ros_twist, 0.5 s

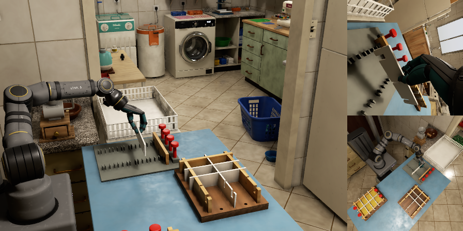R 455 297 129, 4 -34 -94, 100 3 3, 1, tips 13 33 105, 20 47 106, 5 46 106. Base. Camera 190 -1015 752, 28 88 -39, 95 -31 -2

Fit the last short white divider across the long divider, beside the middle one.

twist: {linear: {x: 0.099, y: -0.166, z: 0.018}, angular: {x: -0.01, y: -0.01, z: 0.71}}
gripper: {position: 0.000}
thumb: {thumb_x: 0.000, thumb_y: 0.000, thumb_z: 0.000}
index: {index_x: 0.000, index_y: 0.000, index_z: 0.000}
middle: {middle_x: 0.000, middle_y: 0.000, middle_z: 0.000}
cmd_vel: {linear: {x: 0.000, y: 0.000}, angular: {z: 0.000}}
